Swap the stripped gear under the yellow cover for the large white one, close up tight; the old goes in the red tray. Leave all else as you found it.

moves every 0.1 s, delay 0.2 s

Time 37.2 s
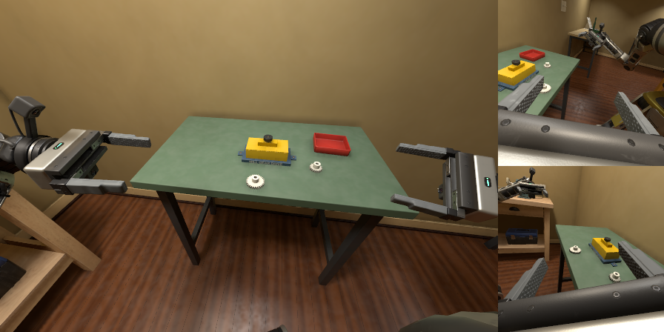C541 R572560317412507547541462583110e597587230 L447552314599515507506505400110e390575246

hold
B500500506
B500500521
B500500539
R499500501 L499500499 B500500551
B500500551
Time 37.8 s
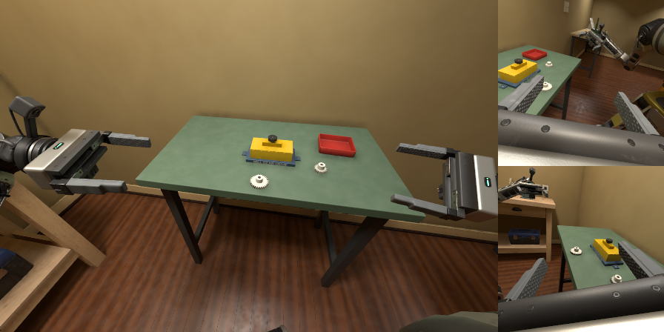C541 R568560319410507544538462584110e596587233 L443552312598516510509505401110e389575242

B500500540
B500500521
R501500499
L501500501
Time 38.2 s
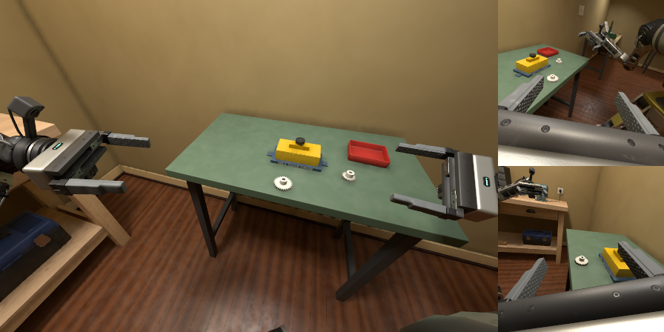C540 R572561319411507544538461584110e600588233 L447553313598515509509505401110e393575242

hold
hold
hold
R495500510500500500460
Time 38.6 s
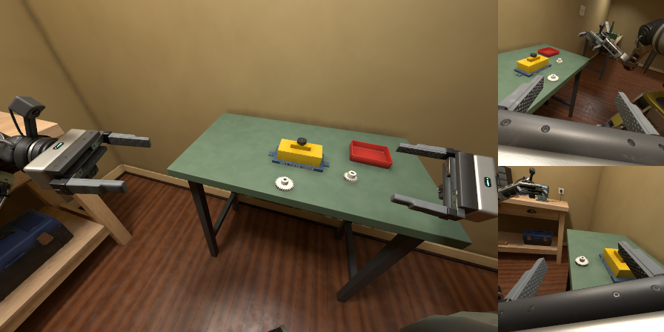C540 R573561318411507545539462583110e600588231 L448553313598515508507505400110e393575244

R489501522500500500460
R483502535500500500460
R479502543
R477502547
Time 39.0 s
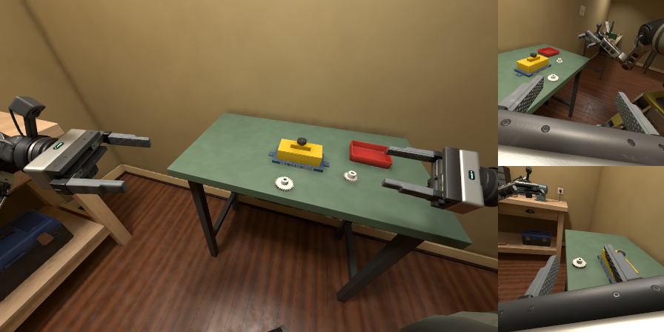C540 R569562326411507545539462584055e602588238 L449553313598515508507505400110e393575244

R477503547499501499500
R479504543496503497500
R482505539493505494500
R486506532488508490500
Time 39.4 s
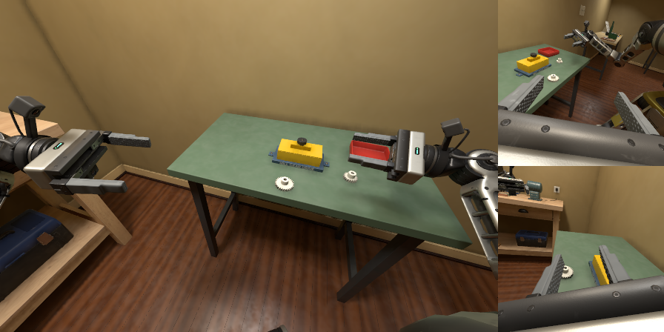C540 R559563346412510546539463584055e604585254 L449553314598516508507505400110e393575244

R490507526484510487500
R492507522483510486500
R493507520482510487500
R493506518483510487500
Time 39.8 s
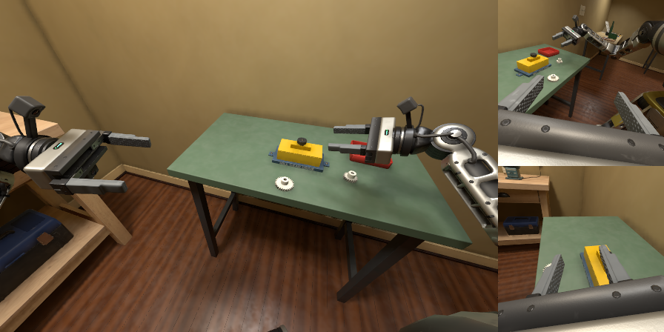C540 R554566358421534551544473586055e613572264 L448553313598516508507505400110e393575244

R494506517484510487500
R496506515485509488500e502464529
R498505513486508489500e493486527
R498505512486508489500
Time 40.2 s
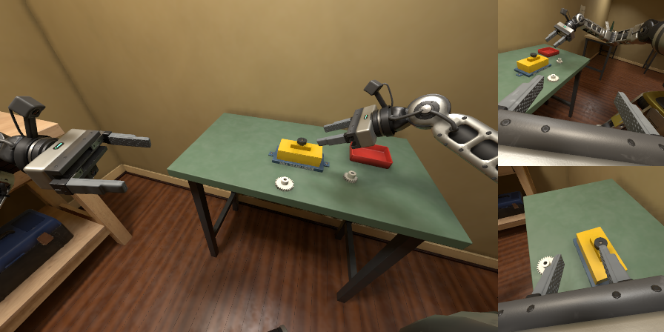C540 R551569365437560550552485584055e618553275 L448553313598515508507505400110e393575244

R496506513485509488500
R495506515484509487500
R494505515483510487500
R494504515483510486500
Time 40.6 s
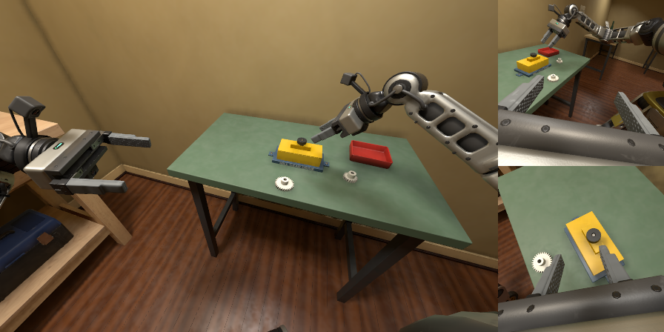C540 R550571371456580541561493579055e608555291 L448553314598516508507505400110e393575244

R495505515483510486500
R495506515483509486500
R494506515483509486500
R493507515483510487500
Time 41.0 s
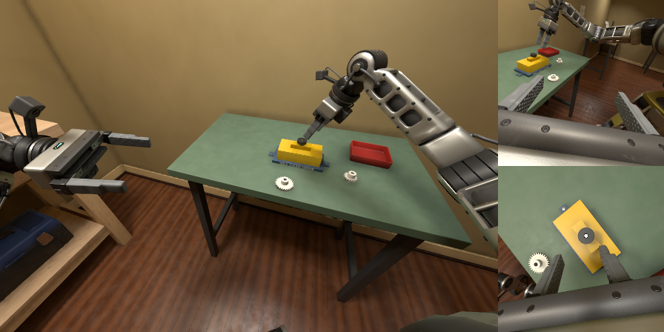C540 R547574378481596520572499570055e591552307 L449553313598516508507505400110e393575244

R494510515484509487500
R496510512487507489500
R498506506494504494500
hold
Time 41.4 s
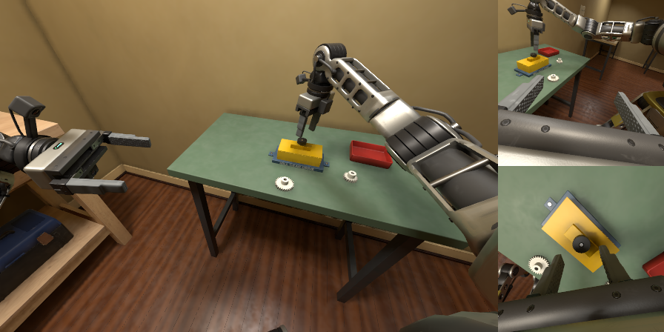C540 R545577383499600501579500561055e571543318 L448553314598516508507505400110e393575244

R501501500
R500501500500500500500
hold
hold
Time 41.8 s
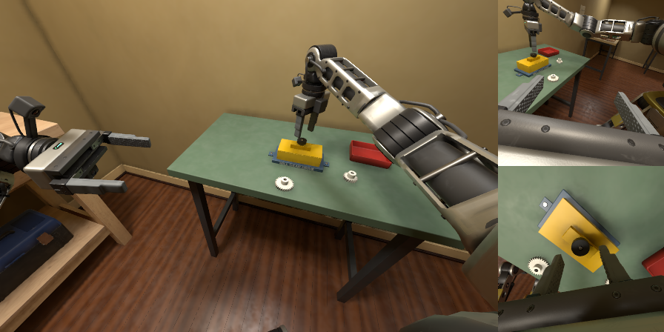C540 R545578383500600500580500560055e569542318 L448553314598515508507505400110e393575244

R500511500500500500492
R499521500
R500524500
R500518500
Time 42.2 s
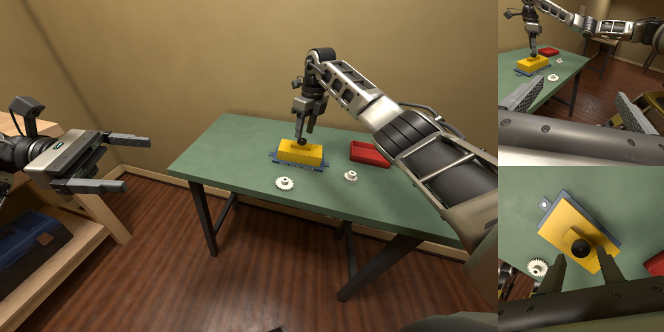C540 R545583383500600500580500560047e570545318 L449553314598515508507505400110e393575244

R500510500
hold
hold
R500500500500500500460
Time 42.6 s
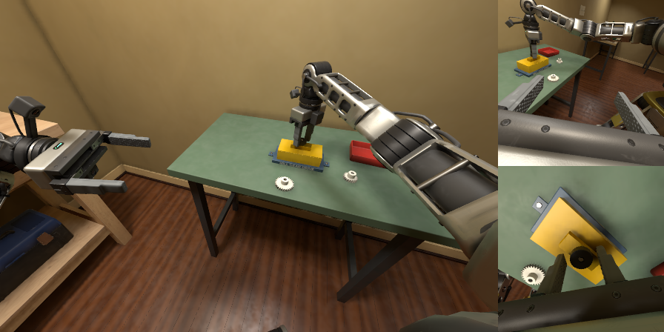C540 R545587383500600500580500560047e570547317 L448553313598515508507505400110e393575244

R500500500500500500460
R500500500500500500469
hold
R500500500500497500500
R500500500500479500500
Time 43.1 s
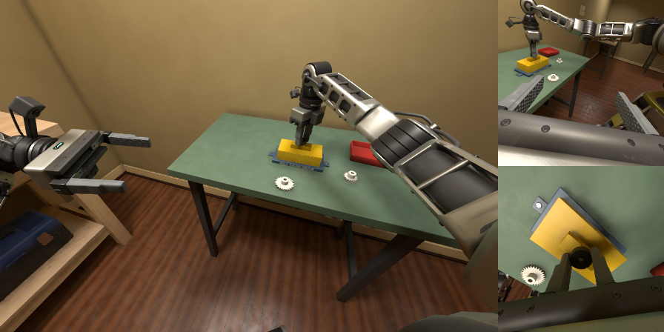C540 R545587383500600500580500560030e570547317 L448553313598515508507505400110e393575244

R500499500500459500500
R500499500500450500500
R500498500500448500500
R500498500500448500500
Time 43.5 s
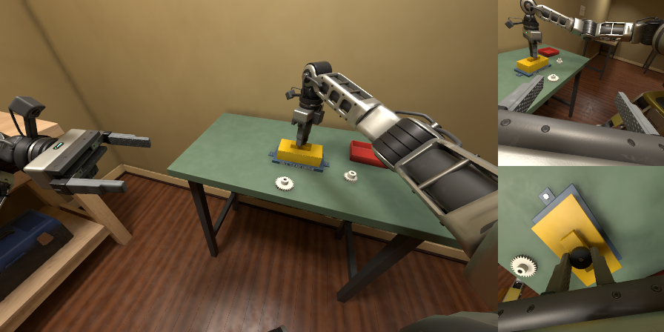C540 R545587383500600500551500586030e571546317 L448553314598515508507505400110e393575244

R500498500500448500500
R500498500500448500500e500499500
R500498500500448500500
R500498500500448500500
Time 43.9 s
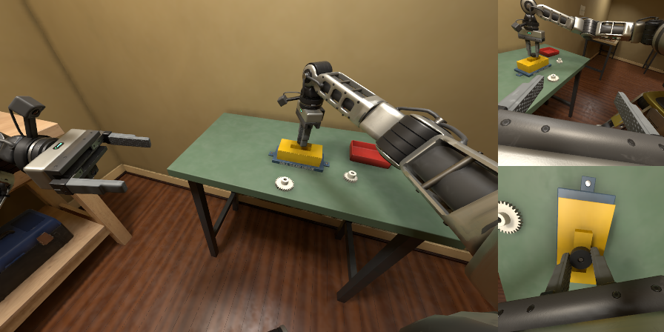C540 R545587383500600500477500597030e572545317 L448553313598515508507505400110e393575244

R500498500500448500500
R500497500500448500500
R500497500500448500500
R500498500500447500500
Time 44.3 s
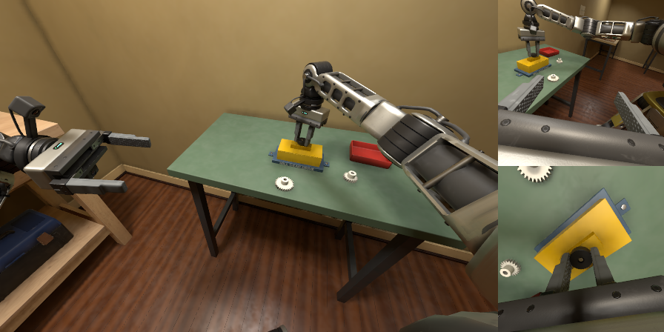C540 R545587383500600500416500554030e573543317 L448553313598515508507505400110e393575244

R500498500500451500500
R500498500500469499500
hold
hold
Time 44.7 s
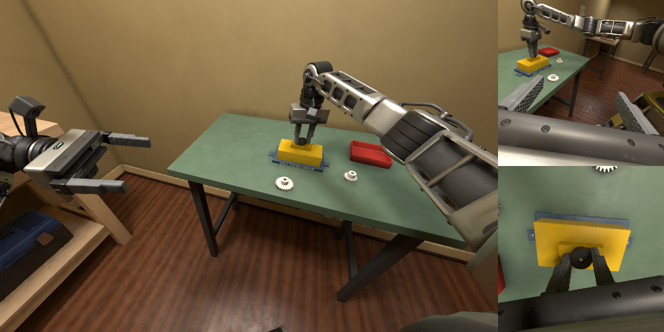C540 R545587383500600500401500485030e573542317 L448553313598515508507505400110e393575244

hold
R500500500500500500500
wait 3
R500500500500500500514
hold
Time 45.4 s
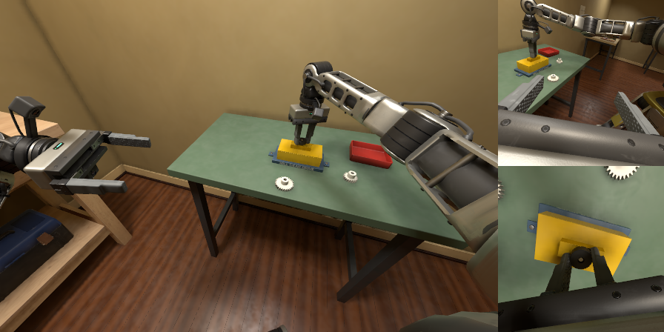C540 R545587383500600500402500481030e573542317 L448553313598515508507505400110e393575244

hold
hold
R500500500500508500500
R500499500500530499500
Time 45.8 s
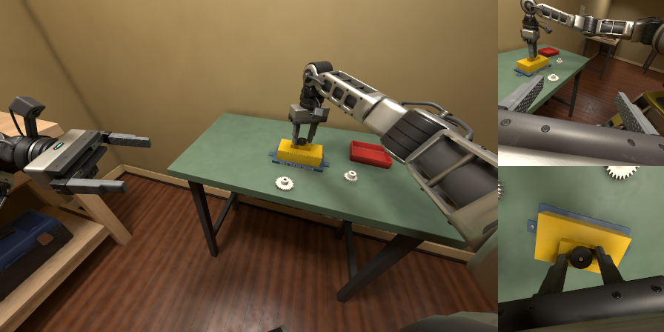C540 R545587384500600500402500481044e573542318 L448553313598515508507505400110e393575244

R500499500500548499500
R500499500500555500500
R500500500500556501500
R500500500500556500500
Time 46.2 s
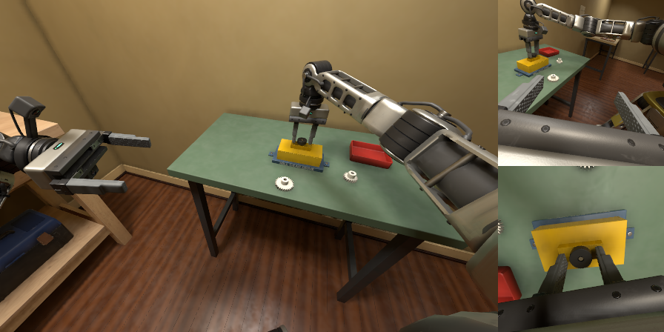C540 R545587384500600500413500549044e572542318 L448553313598515508507505400110e393575244

R500500500500555500500
R500500500500555500500
R501500500500556500500
R500500500500556500500e498505499
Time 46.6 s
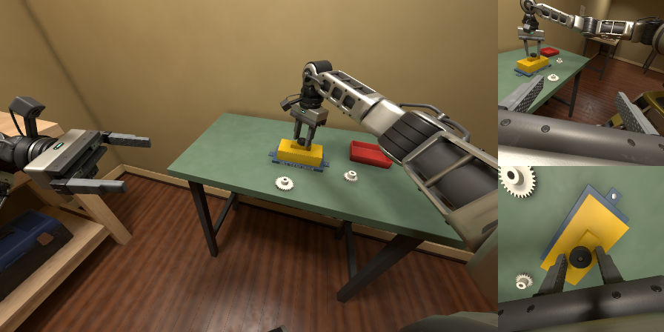C540 R545587384500600500466500594044e572543318 L449553313598515508507505400110e393575244

R500500500500556500500
R500501500500556500500
R500500500500556500500
R499500499500556500500
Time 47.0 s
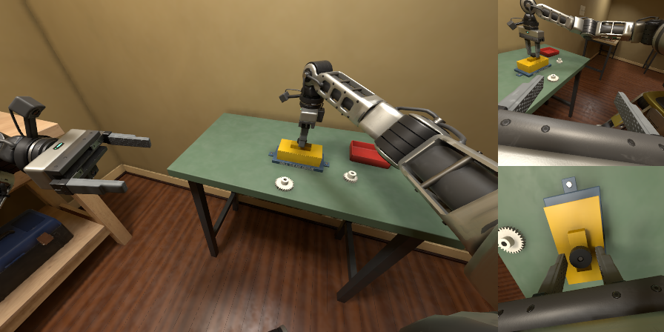C540 R545587384500600500555500583044e571545318 L448553313598515508507505400110e393575244

R500500500500556500500
R500501500500556500500e496507500
R500500500500556500500
R500500500500556500500
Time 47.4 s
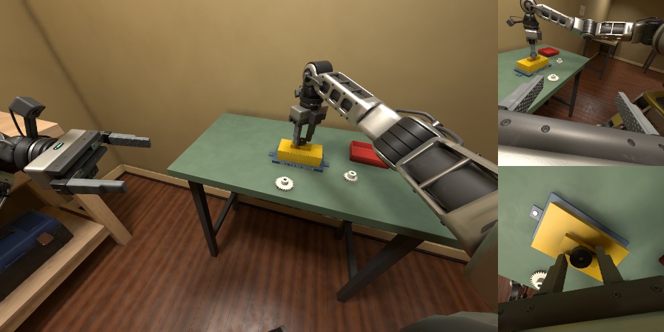C540 R545587384500600500597500526044e570547317 L449553313598515508507505400110e393575244

R500500500500556500500
R500501500500555500500
R500500500500555500500
R500500500500556500500
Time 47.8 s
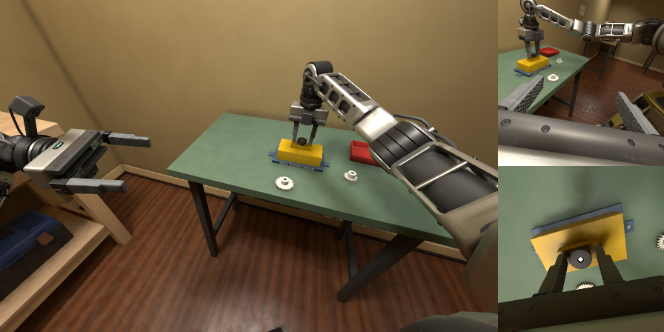C540 R545587383500600500585500447044e569548317 L448553314598515508507505400110e393575244

R500500500500556500500
R500501500500556500500
R500500500500556500500
R500500500500556500500
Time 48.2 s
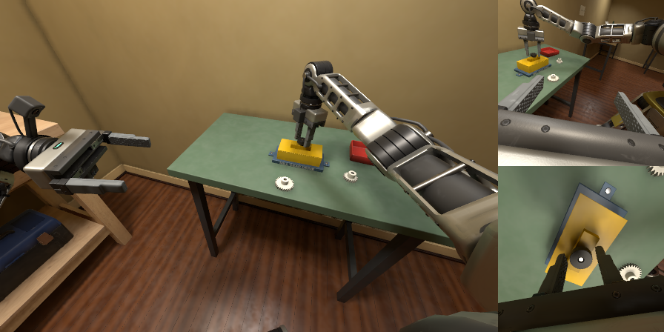C540 R545587383500600500519500402044e568550317 L448553313598515508507505400110e393575244

R500500500499556500500
R500501500499556500500
R500500500500547500500
R500500500500526500500
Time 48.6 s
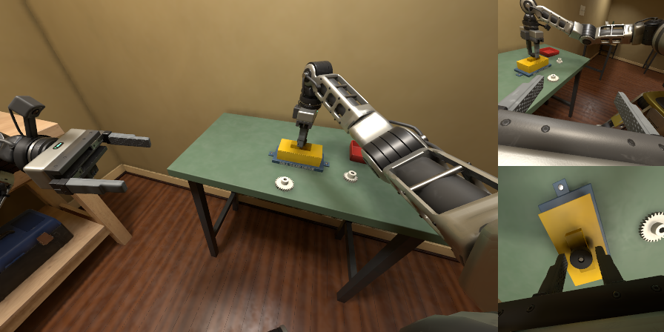C540 R545587384500600500441500420044e566551317 L448553314598515508507505400110e393575244

R500500500500508500500
hold
hold
R500500500500500500460
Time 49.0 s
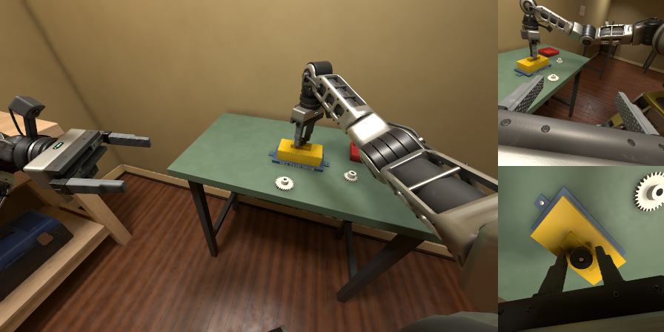C540 R545587383500600500424500436044e566552317 L448553313598515508507505400110e393575244

R500500500500500500460
R500500500500500500464
hold
R500500500500491500500
R500499500500470500500
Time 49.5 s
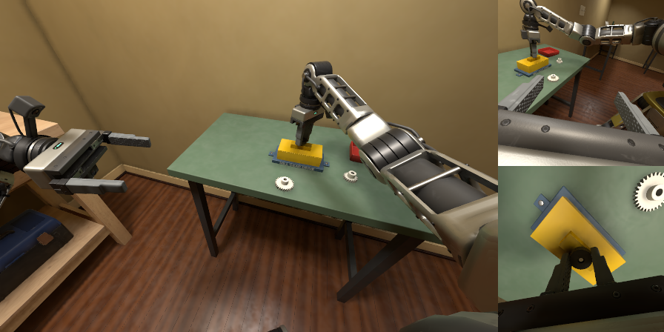C540 R545587383500600500424500436031e566552317 L448553313598515508507505400110e393575244

R500499500500453500500
R500498500500446500500
R500498500500445500500
R500497500500445500500
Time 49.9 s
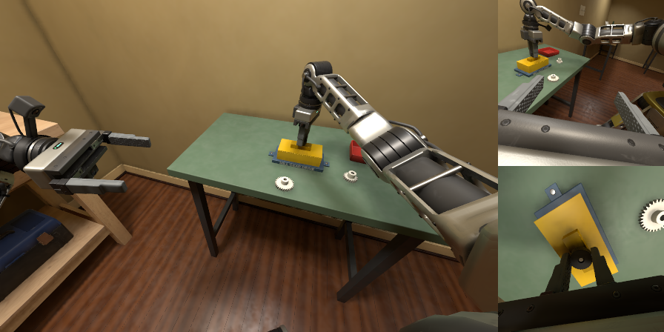C540 R545587383500600500462500407031e567550317 L448553313598515508507505400110e393575244

R500497500500445500500
R500497500500445500500
R500497500500445500500
R500497500500445500500
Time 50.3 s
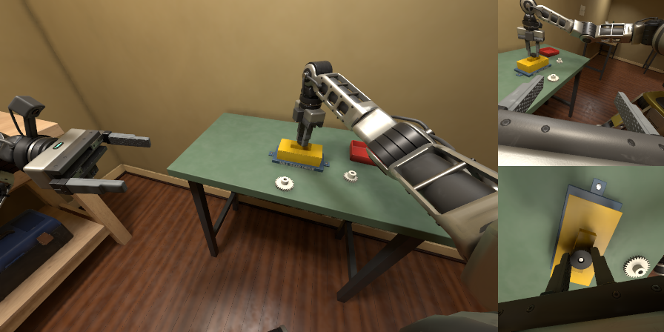C540 R545587383500600500541500409031e569548317 L448553313598515508507505400110e393575244

R500497500500444500500
R500497500500444500500
R500497500500445500500
R500497500500445500500
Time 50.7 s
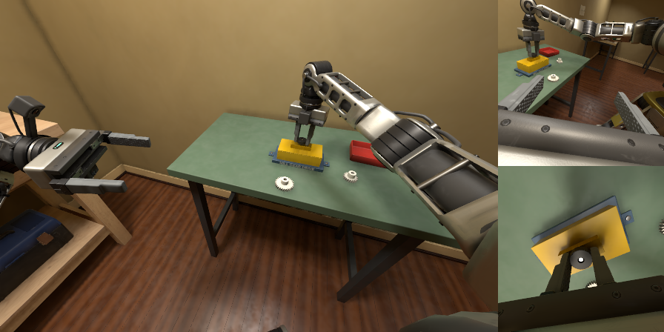C540 R545587383500600500598500478031e571546317 L448553313598515508507505400110e393575244

R500497500500445500500e500498500
R500497500500445500500
R500497500500445500500
R500497500500444500500
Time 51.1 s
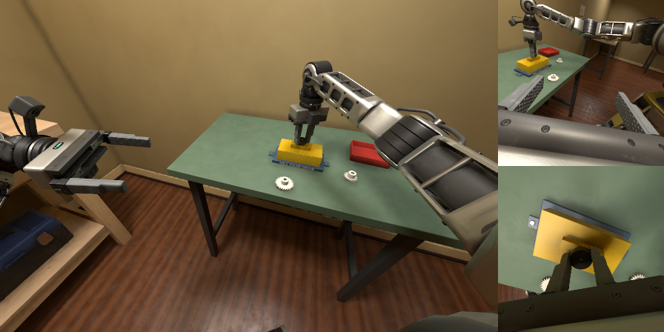C540 R545587383500600500583500555031e571545317 L448553313598515508507505400110e393575244

R500497500500444500500
R500497500500445500500
R500497500500445500500
R501497500500445500500
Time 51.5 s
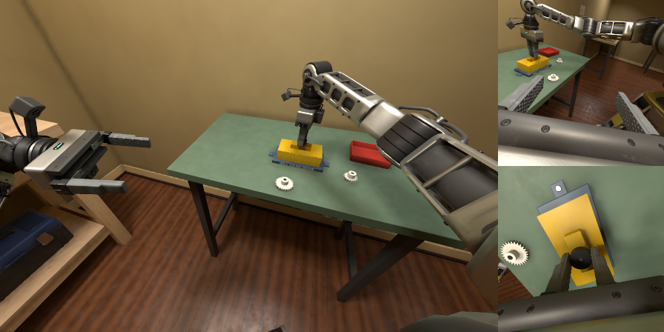C540 R545587383500600500526500596031e572544317 L448553313598515508507505400110e393575244

R501497500500445500500
R500497500500445500500
R500497500500444500500
R500497500500444500500
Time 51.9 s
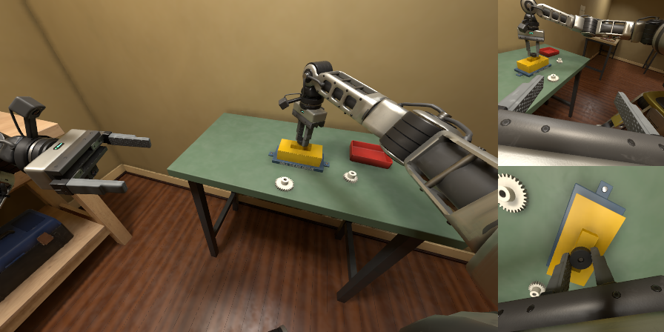C540 R545587383500600500448500586031e573542317 L448553313598515508507505400110e393575244

R500497500500445500500
R500497500500445500500
R500497500500453500500
R500497500500474500500
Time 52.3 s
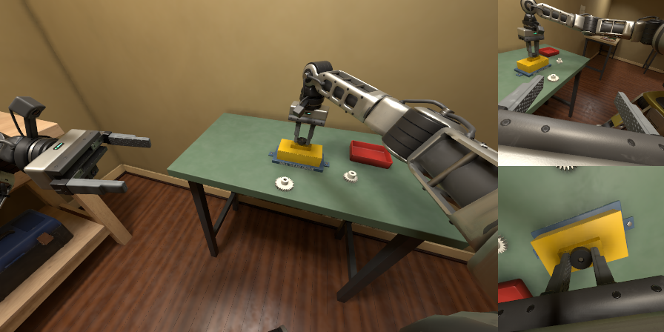C540 R545587383500600500402500521031e573541317 L448553313598515508507505400110e393575244

hold
hold
R500500500
hold
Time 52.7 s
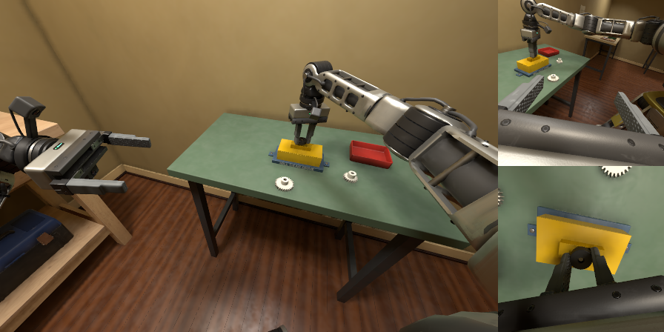C540 R545587383500600500401500488031e573540317 L448553313598515508507505400110e393575244

hold
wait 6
R500500500500500500513
hold
hold
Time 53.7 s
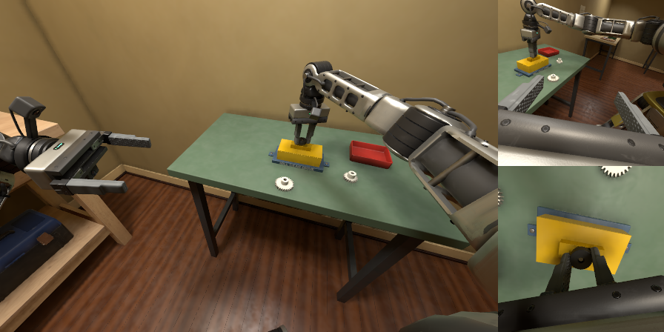C540 R545587383500600500401500488043e573540318 L448553313598515508507505400110e393575244

hold
R500500500500510500500
R500498500500531500500
R500498500500548500500
R500499500500554500500
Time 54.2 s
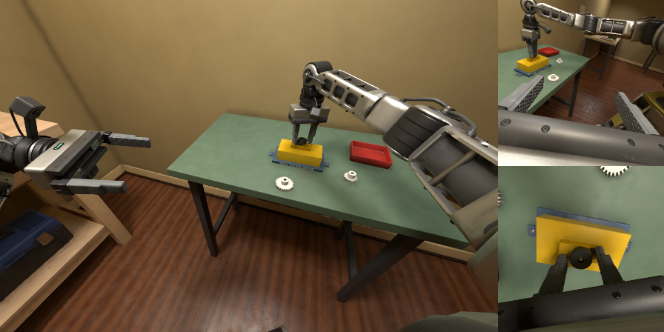C540 R545587383500600500400500500044e573540318 L448553313598515508507505400110e393575244

R500500500500555500500
R500500500500555500500
R500500500500555500500
R500500500500555500500
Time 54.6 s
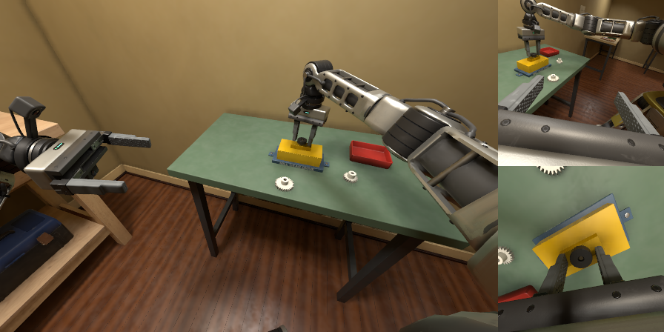C540 R545587384500600500429500571044e573541318 L448553313598515508507505400110e393575244

R500500500500555500500
R500501500500555500500
R500501500500556500500
R500500500500556500500
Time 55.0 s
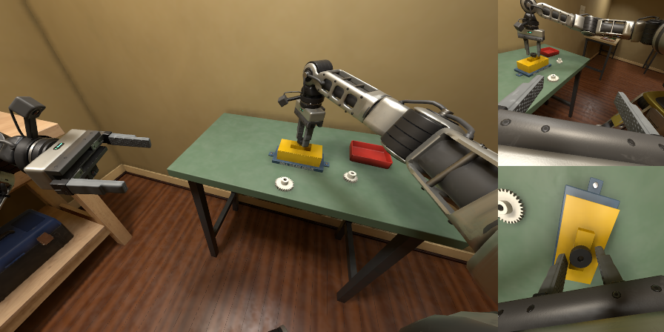C540 R545586384500600500503500600044e573542318 L448553313598515508507505400110e393575244

R500500500500555500500
R500500500500555500500e497506500
R500500500500555500500
R500500500500555500500
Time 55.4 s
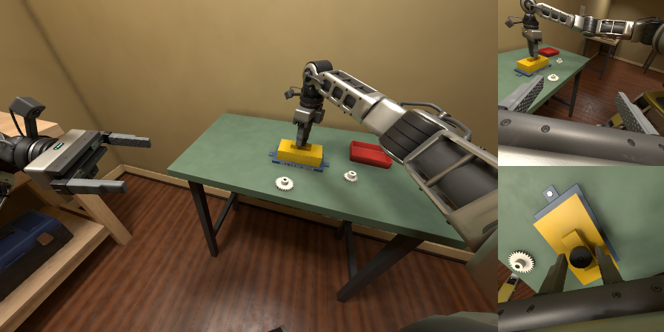C540 R545587383500600500575500567044e572543318 L448553313598515508507505400110e393575244

R500500500500555500500
R500500500500555500500
R500500500500555500500
R500500500500555500500
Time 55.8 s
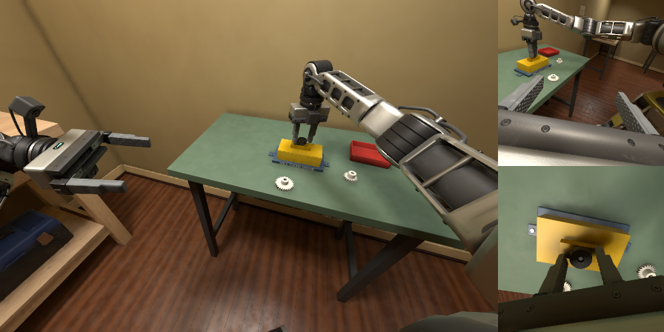C540 R545587384500600500600500491044e571545318 L448553313598515508507505400110e393575244

R500501500500555500500
R500501500500555500500
R499500500500555500500
R500500500500555500500
